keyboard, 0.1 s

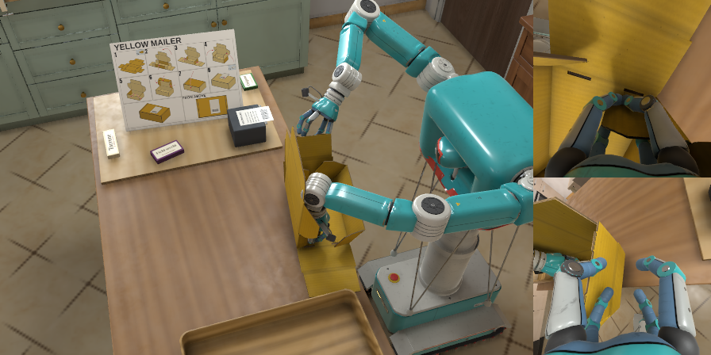R 110 1181 1263, -55 64 -54, 42 77 48, 57, tips 0 -36 123, 34 0 123, 0 34 124, -27 0 122. L 112 1304 965, 1 100 1, -32 2 -95, 1, tips 0 6 122, 7 0 123, 0 -8 122, -8 0 122. Base. Camera 1329, -1 73 68, 100 2 0

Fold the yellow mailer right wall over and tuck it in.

R> x2 ring -1 0 0 L> x1
